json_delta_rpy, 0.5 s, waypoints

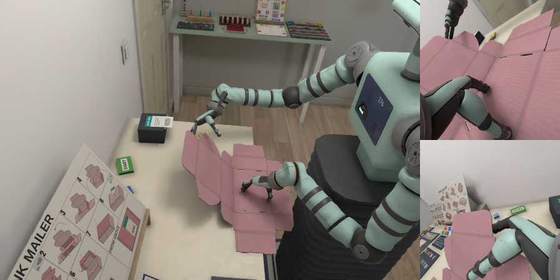R 552 -122 166, -22 91 -36, 97 15 -21, 81, tips 13 -10 103, 18 89 104, 4 90 106. L 347 2 13, 2 -1 -100, -90 43 -2, 81, tips 13 7 102, 18 -89 104, 3 -90 105. Base. Camera 540 779 907, 0 -77 -64, -100 -4 6

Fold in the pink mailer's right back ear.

{"right": {"position": {"x": -8.6, "y": -65.1, "z": -21.5}, "rotation": {"roll": -17.2, "pitch": -11.4, "yaw": 10.8}, "thumb": {"thumb_x": -0.1, "thumb_y": 0.1, "thumb_z": 0.0}, "index": {"index_x": 0.0, "index_y": 0.0, "index_z": 0.2}, "middle": {"middle_x": 0.0, "middle_y": 0.2, "middle_z": 0.0}}, "left": {"position": {"x": 9.0, "y": 3.9, "z": 16.5}, "rotation": {"roll": 0.9, "pitch": 0.3, "yaw": -18.8}, "thumb": {"thumb_x": -0.7, "thumb_y": 2.5, "thumb_z": 1.1}, "index": {"index_x": 0.1, "index_y": 0.3, "index_z": 0.1}, "middle": {"middle_x": -0.1, "middle_y": 1.0, "middle_z": -0.1}}, "base": {"forward": 0.1, "left": 0.1, "turn_left": 0.0}}
